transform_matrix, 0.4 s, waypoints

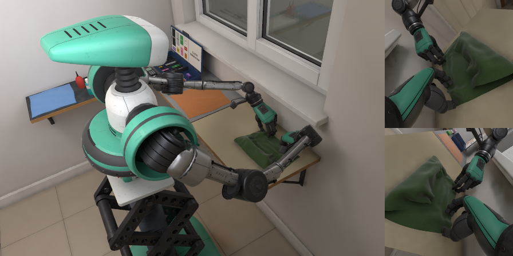R 587 -116 16, 17 1 -98, 9 100 3, 35, tips 14 22 124, 23 72 125, 6 71 125, -10 40 66, -21 39 59. L 587 47 16, 16 -2 -99, -8 100 -4, 38, tips 15 -20 125, 24 -72 126, 6 -73 125, -10 -40 66, -21 -39 59. Base. Camera -101 -771 956, 29 71 -65, 88 -45 -10
right matrix: -0.981 0.087 0.173 0.587 0.090 0.996 0.012 -0.116 -0.171 0.027 -0.985 0.016; gripper: 0.035; thumb: 0.014 0.022 0.124; index: 0.023 0.072 0.125; middle: 0.006 0.071 0.125; ring: -0.010 0.040 0.066; little: -0.021 0.039 0.059
left matrix: -0.983 -0.082 0.162 0.587 -0.088 0.996 -0.025 0.047 -0.160 -0.039 -0.986 0.016; gripper: 0.038; thumb: 0.015 -0.020 0.125; index: 0.024 -0.072 0.126; middle: 0.006 -0.073 0.125; ring: -0.010 -0.040 0.066; little: -0.021 -0.039 0.059
base: 0.000 0.000 0.000

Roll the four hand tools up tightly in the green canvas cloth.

right matrix: -0.982 0.087 0.170 0.588 0.090 0.996 0.013 -0.109 -0.168 0.028 -0.985 0.012; gripper: 0.007; thumb: 0.016 0.041 0.120; index: 0.022 0.062 0.124; middle: 0.006 0.063 0.123; ring: -0.010 0.040 0.063; little: -0.021 0.039 0.056
left matrix: -0.984 -0.082 0.160 0.588 -0.087 0.996 -0.027 0.039 -0.157 -0.041 -0.987 0.011; gripper: 0.009; thumb: 0.016 -0.041 0.120; index: 0.023 -0.063 0.123; middle: 0.006 -0.064 0.123; ring: -0.010 -0.040 0.063; little: -0.020 -0.039 0.056
